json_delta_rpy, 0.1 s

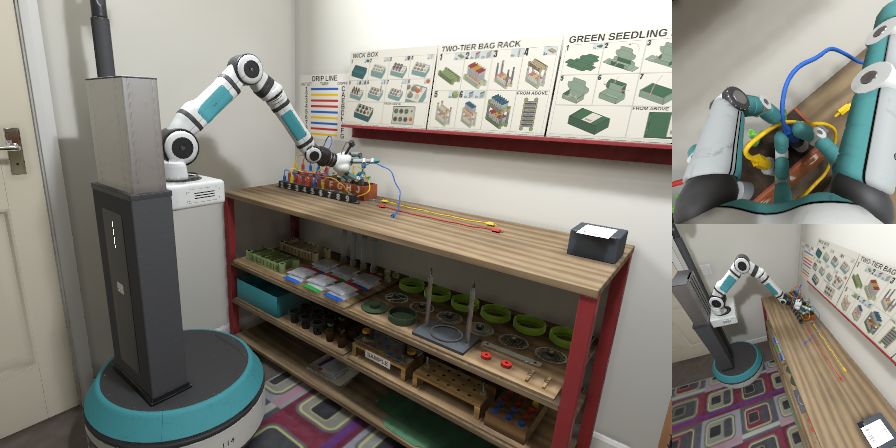R 804 -175 902, 86 -38 -34, -38 -3 -93, 19, tips 0 -18 133, 113 -37 129, 12 12 131, -12 12 131, -113 -36 129. Base. Camera -622 -1312 1173, 71 65 -27, 68 -74 2

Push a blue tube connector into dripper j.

{"arm": {"position": {"x": 0.6, "y": 0.1, "z": 1.5}, "grip": 0.17, "thumb": {"thumb_x": 0.0, "thumb_y": -4.0, "thumb_z": 0.0}, "middle": {"middle_x": 2.0, "middle_y": 4.0, "middle_z": 1.0}, "ring": {"ring_x": -3.0, "ring_y": 4.1, "ring_z": 0.0}}}
